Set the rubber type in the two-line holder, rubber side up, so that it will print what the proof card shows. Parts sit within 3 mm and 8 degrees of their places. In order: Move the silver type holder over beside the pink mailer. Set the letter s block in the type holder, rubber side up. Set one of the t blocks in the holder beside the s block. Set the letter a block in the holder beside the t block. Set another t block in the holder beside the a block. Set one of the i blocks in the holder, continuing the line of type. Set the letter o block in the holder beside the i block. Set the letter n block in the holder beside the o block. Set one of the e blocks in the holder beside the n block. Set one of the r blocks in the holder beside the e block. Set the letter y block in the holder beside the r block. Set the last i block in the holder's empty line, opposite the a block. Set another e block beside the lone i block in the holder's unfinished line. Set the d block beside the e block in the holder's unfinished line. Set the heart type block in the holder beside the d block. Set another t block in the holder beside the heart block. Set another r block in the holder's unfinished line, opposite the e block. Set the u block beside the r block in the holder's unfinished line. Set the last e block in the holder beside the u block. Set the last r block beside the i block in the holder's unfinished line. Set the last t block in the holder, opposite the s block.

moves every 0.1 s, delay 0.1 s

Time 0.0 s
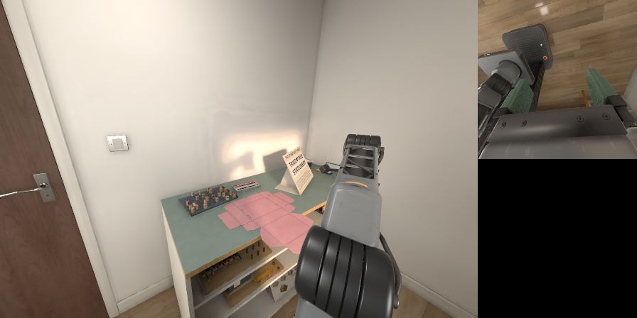C516 R582574353500600500586500551094e535553289 E470516

hold
E507510
E523536
E543567
E558592
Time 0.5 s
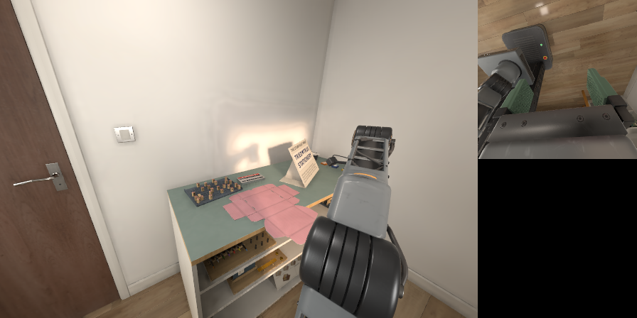C524 R592571346500600500590500544094e540549286 E474524

E561596
E550580
E531549
hold
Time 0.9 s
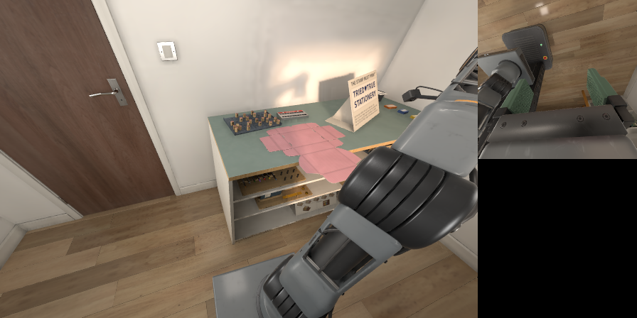C544 R616562326500600500597500522094e553541279 E487544

hold
hold
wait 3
R500499500
R500497500e500497500
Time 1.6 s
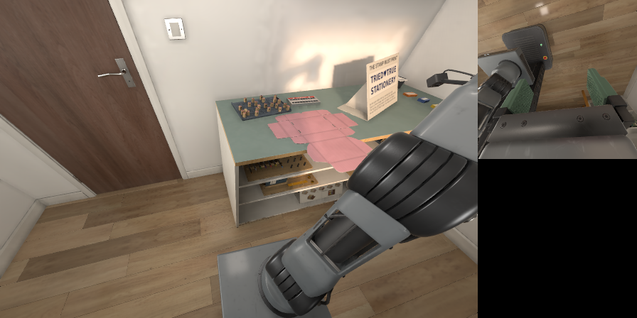C546 R618561324500600500598500521094e554540278 E489546

R500492500e500492500
R500487500e500486500
R500482500e500481500
R500478500e500479500
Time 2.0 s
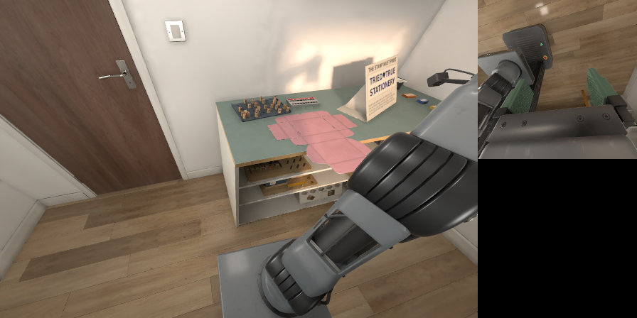C546 R618561324500600500598500521094e554539278 E489546

R500475500e501479501
R500475500e502480501
R500477500e501480501
R500479500e500480500
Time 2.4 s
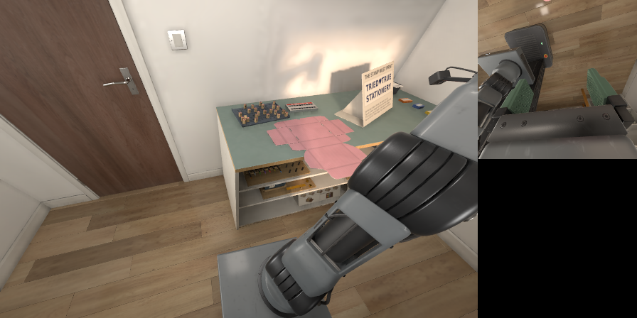C546 R618560324500600500598500521094e554540279 E489546

R500482500e500480500
R500481500e500480500
R500481500e500480500
R500480500e500480500
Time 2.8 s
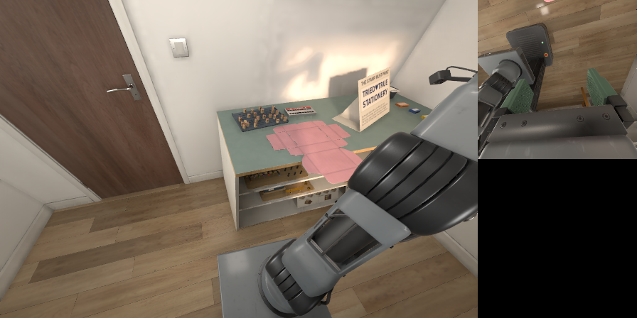C546 R618559324500600500598500521094e554539279 E489546

R500480500e500480500
R500479500e500480500
R500481500e500480500
R500481500e500480500
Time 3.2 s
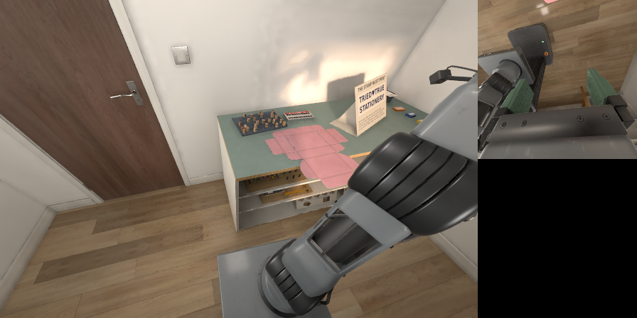C546 R618559324500600500598500521094e554539279 E489546

R500481500e500480500
R500481500e500480500
R500481501e500480500
R500479501e500479500
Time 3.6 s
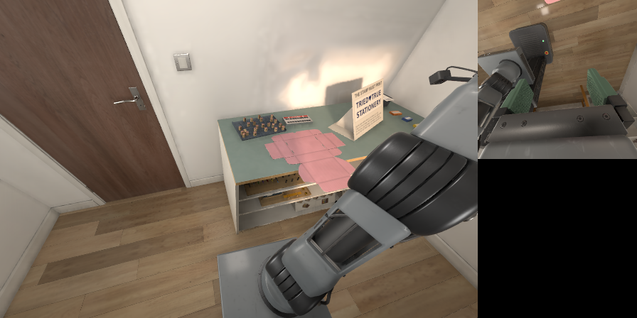C546 R618560324500600500598500521094e554539279 E489546

R500479500e500479500
R500479500e500479500
R500479500e500479500
R500481500e499479499
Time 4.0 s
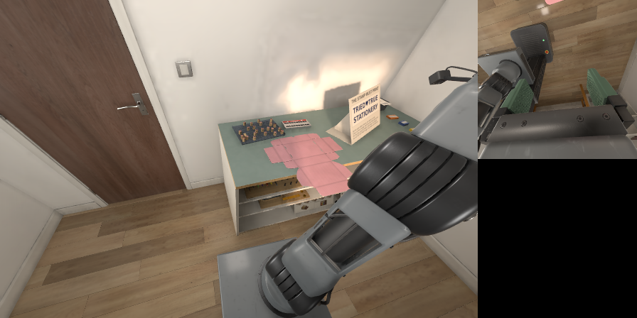C546 R618560324500600500598500521094e554539279 E489546

R500485500e498479498
R500490500e498484499
R500495500e499493499
hold
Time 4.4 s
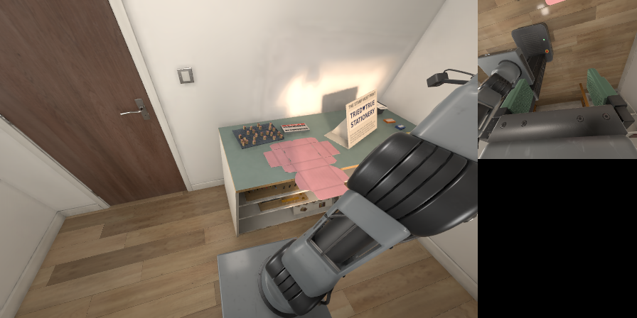C546 R618562324500600500598500521094e554540278 E489546

hold
hold
R495499505500497500500
R489500512500494500500
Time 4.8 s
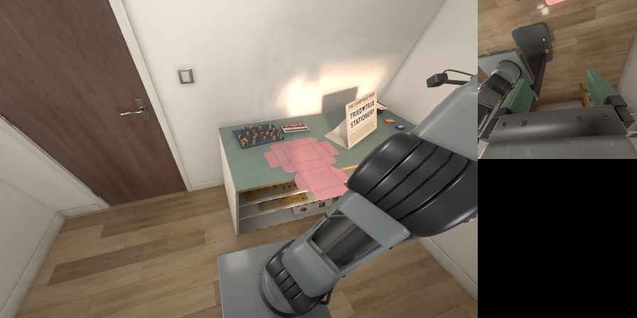C546 R617561325500600500597500522094e553540278 E489546

R479500523500488500500
R470499533500483500500
R460499539500479500500
R453500541500476500500
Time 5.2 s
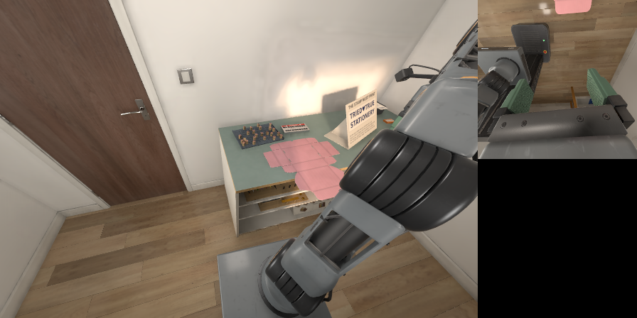C546 R605561338500600500589500545094e550540280 E489546

R447500539500474500500
R445500536501474501500
R442501531501474501500
R440505527500474500500
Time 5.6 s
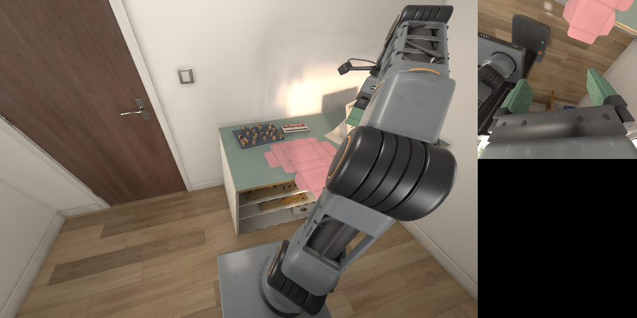C546 R581562353500600500565500576094e544539282 E489546

R438516522500474500500
R437530518500474501500
R437545513501474501500
R438556509501475501500
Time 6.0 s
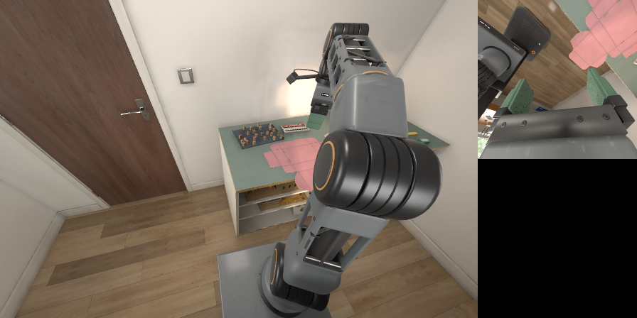C546 R557571360501600500536500593094e540539280 E489546

R443556504500477501500
R452549500500481501500
R466535498500486501500
R480522498500492500500
